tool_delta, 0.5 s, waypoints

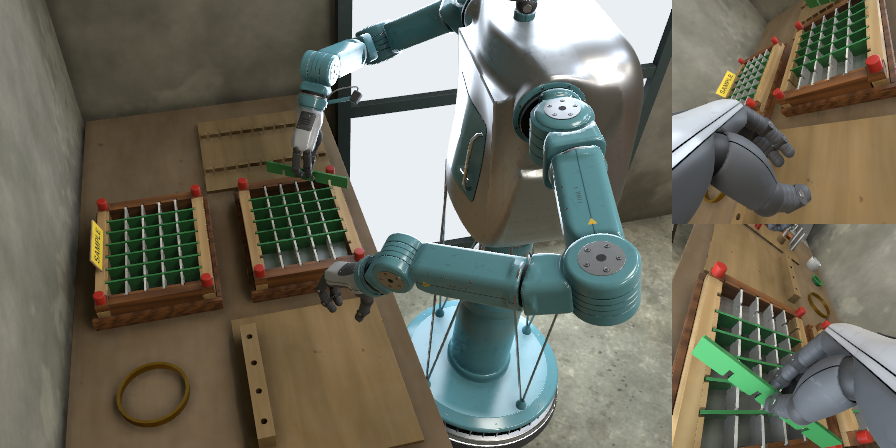R -65 943 1168, -3 100 0, -36 -1 -93, 1, tips 15 38 125, 21 53 126, 4 55 125. L 17 926 764, 0 100 0, 80 0 -60, 33, tips 15 -23 124, 21 -71 125, 4 -71 126. Base. Camera 1065, 0 69 73, 100 0 0

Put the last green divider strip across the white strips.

R562657505497500429499t500503499i500498499m500499499 L500500500500500500501t500500500i500500500m500500500 B500500500
